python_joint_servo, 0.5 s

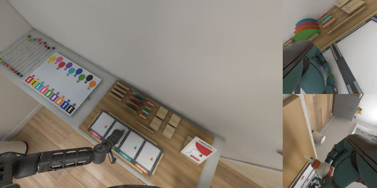R joints -63 72 -45 105 10 46 -111, -58 -234 122, 75 57 -33, -64 74 -19, 27, tips 15 25 124, 24 67 125, 6 68 125, -11 43 55. L joints 12 57 -89 117 -29 -45 81, 217 152 20, 1 0 -100, -88 48 -1, 5, tips 18 -32 106, 18 -61 108, 7 -44 68, -10 -41 61. Torso joints 676. Base. Head 3 69. Camera 216 3 874, 36 2 -93, 4 -100 0
right.servo_j([-1.105, 1.263, -0.777, 1.838, 0.171, 0.804, -1.944])
right.gripper.move(0.027)
right.move_thumb(0.015, 0.025, 0.124)
right.move_index(0.024, 0.067, 0.125)
right.move_middle(0.006, 0.068, 0.125)
right.move_ring(-0.011, 0.043, 0.055)
left.servo_j([0.209, 0.994, -1.553, 2.038, -0.507, -0.794, 1.413])
left.gripper.move(0.005)
left.move_thumb(0.018, -0.032, 0.106)
left.move_index(0.018, -0.061, 0.108)
left.move_middle(0.007, -0.044, 0.068)
left.move_ring(-0.010, -0.041, 0.061)
torso.move(0.676)
base.move(0.000, 0.000, 0.000)
head.move(0.045, 1.201)

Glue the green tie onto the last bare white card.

right.gripper.move(0.012)
right.move_thumb(0.015, 0.033, 0.123)
right.move_index(0.023, 0.063, 0.124)
right.move_middle(0.006, 0.064, 0.124)
left.gripper.move(0.013)
left.move_thumb(0.017, -0.027, 0.106)
left.move_index(0.018, -0.064, 0.108)
left.move_middle(0.007, -0.044, 0.069)
head.move(0.043, 1.201)
